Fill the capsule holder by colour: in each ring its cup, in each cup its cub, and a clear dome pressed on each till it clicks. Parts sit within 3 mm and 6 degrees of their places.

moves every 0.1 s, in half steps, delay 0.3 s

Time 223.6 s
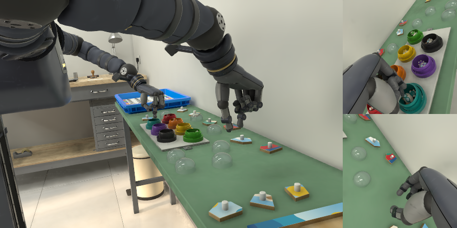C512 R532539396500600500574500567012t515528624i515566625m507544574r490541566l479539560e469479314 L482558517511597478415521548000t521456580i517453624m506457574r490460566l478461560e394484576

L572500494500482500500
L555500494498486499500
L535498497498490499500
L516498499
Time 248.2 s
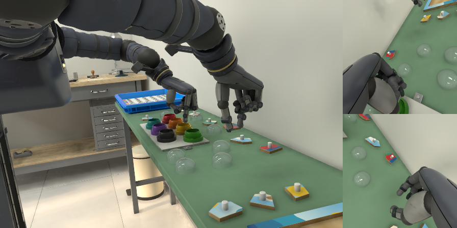C512 R532539396500600500574500567012t515528624i515566625m507544574r490541566l479539560e469479314 L507549455507599487411512544000t521456581i517452625m506457574r490460566l478461560e457495549

Lt495551523i505459496m501443535
Li504478496m501453515
Lt499517498i505489497m501474501
Lt500507498m501490499
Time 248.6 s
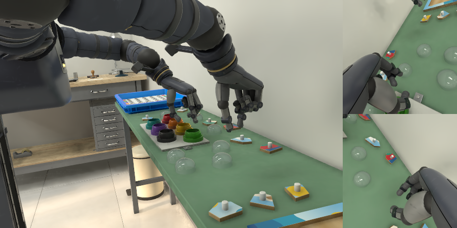C512 R532539396500600500574500567012t515528624i515566625m507544574r490541566l479539560e469479314 L507549456507599487411512544066t516494625i519405627m505421624r490460566l478461560e457496549

Li502494498
hold
hold
hold
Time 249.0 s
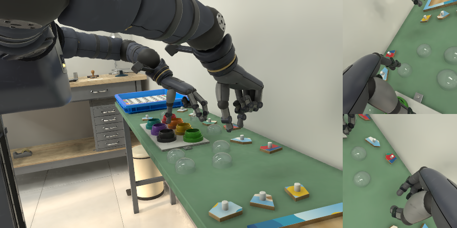C512 R532539396500600500574500567012t515528624i515566625m507544574r490541566l479539560e469479314 L507549456507599487411512544096t515512623i524397625m507394625r490460566l478461560e457496549

L496502489502498501500t500496501i500501500m500502500
L489506474504496501500t500484501i500509500m500511500
L482514451508494503500t500483501i500509499m500513500e539504452
L475520433512490507500t500487500i500507499m500512500e553506430
L474522425514490508500t500494500i500507499
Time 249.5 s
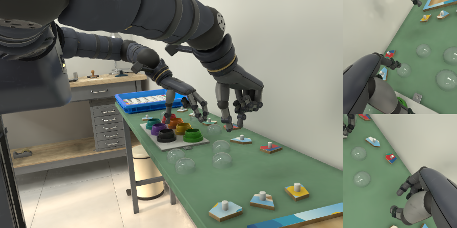C512 R532539396500600500574500567012t515528624i515566625m507544574r490541566l479539560e469479314 L506550453507599489410511543092t515506624i523401627m507398625r490460566l478461560e458496547

L473522427511490508500m500505500
L478516446508492506500t500498500i501500500m500501500
L487510468505494504500t500494500i500500501m500502500r500500498l501499498
L494506485503498502500t500500501i500501500m500503500r499500500l500499500
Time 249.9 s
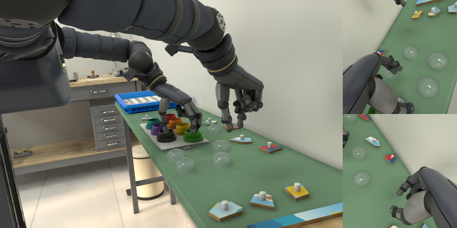C512 R532539396500600500574500567012t515528624i515566625m507544574r490541566l479539560e469479314 L501554439502600497407503537067t515493624i523412625m507410625r490460566l478461560e469499530

Lt500501500i500503500
Lt500503500r500500501l500500501
L500498500
hold
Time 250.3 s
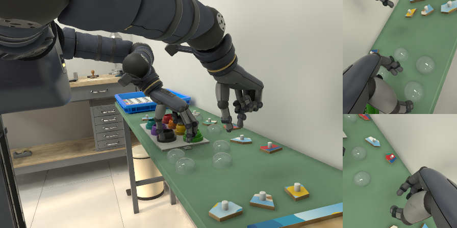C512 R532539396500600500574500567012t515528624i515566625m507544574r490541566l479539560e469479314 L499556434500600500406500534063t515492625i524413625m507413625r490460566l478461560e471500524

hold
L498514499
L497530500
L497548500
L499558502e492528497
L498546499e495522496
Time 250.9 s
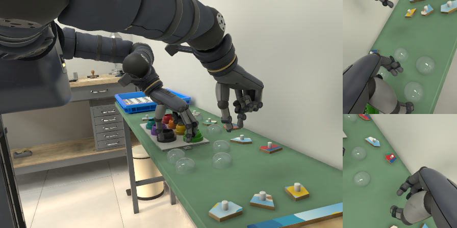C512 R532539396500600500574500567012t515528624i515566625m507544574r490541566l479539560e469479314 L499558434500600500406500535064t515493624i524414625m507413625r490460566l479461560e471502524

L498526499e497514498
L500512500e498506499
hold
hold
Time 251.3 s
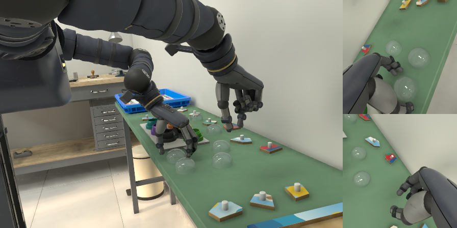C512 R532539396500600500574500567012t515528624i515566625m507544574r490541566l479539560e469479314 L498568434500600500406500535064t515493624i524414625m507413625r490460566l479461560e470507523

Lt500496500i500504500m500504500
Lt500495500i500505500m500505500
Li500505500m500505500
Lt500496500i500505500m500505500
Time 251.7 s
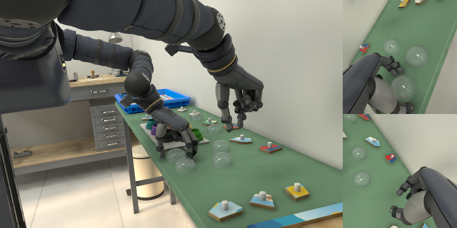C512 R532539396500600500574500567012t515528624i515566625m507544574r490541566l479539560e469479314 L498569434500600500406500535062t515492624i524415625m507414625r490460566l479461560e470507523

Lt500496500i500505500m500505500
Lt500496500i500505500m500505500
Lt500501500i500505500m499500500
Li500505500m500499500
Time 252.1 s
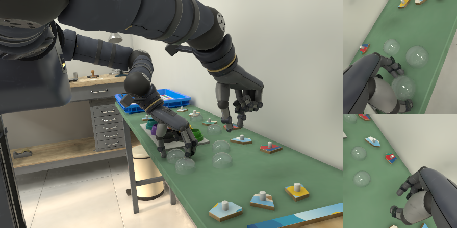C512 R532539396500600500574500567012t515528624i515566625m507544574r490541566l479539560e469479314 L498569434500600500406500535050t515487624i524422625m507421625r490460566l479461560e470507523

Lt500496500i500501500m500502500
Lt501489499i499502499m500505499r500500498l500500498
Lt501485498i499503499m500506499r500500497l501500497
Lt501488499i499505499r500500497
Lt500488499i500507500m500507499r500500497l501499497
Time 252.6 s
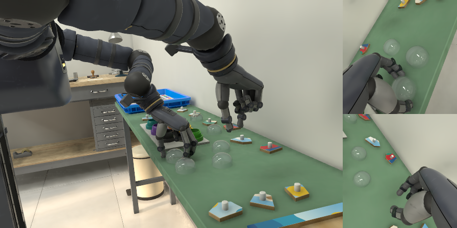C512 R532539396500600500574500567012t515528624i515566625m507544574r490541566l479539560e469479314 L498569434500600500406500535049t515487625i524424626m506422625r490460566l479461560e470507523

Lr500500497
Li500506499r500500497l500500498
L500498500r500500497l500500498
L499494502
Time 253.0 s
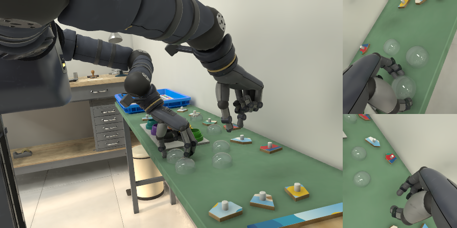C512 R532539396500600500574500567012t515528624i515566625m507544574r490541566l479539560e469479314 L498569434500600500406500535046t515485624i524425626m506423625r490460562l479460556e470507523

L501488506r500499497l500499498
L503472522
L506458542
L507450563r499499499l500499498
